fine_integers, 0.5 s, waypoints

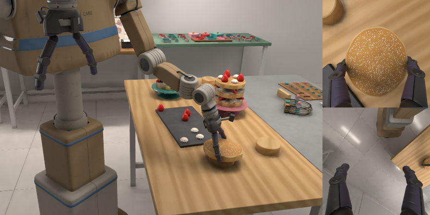R 366 -250 1300, 0 0 -100, 0 100 0, 126, tips 0 -74 146, 0 74 147. L 510 319 899, 37 12 -92, 31 -95 0, 126, tips 0 75 145, 0 -73 146. Base. Camera 941 -661 1522, -55 73 -40, 79 61 3
36596,-25017,130036,1,-31397,23,12610,0,-7438,14612,0,7366,14673,51031,31901,89863,-29814,-4719,-6061,12610,0,7479,14526,0,-7315,14611,0,0,0

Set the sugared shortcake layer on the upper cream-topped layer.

36603,-25029,130028,-1,-31383,30,12610,0,-7436,14613,0,7360,14675,50803,32113,95242,-29677,-5191,-6041,11502,0,6679,14826,0,-6009,15090,-8,-2,3
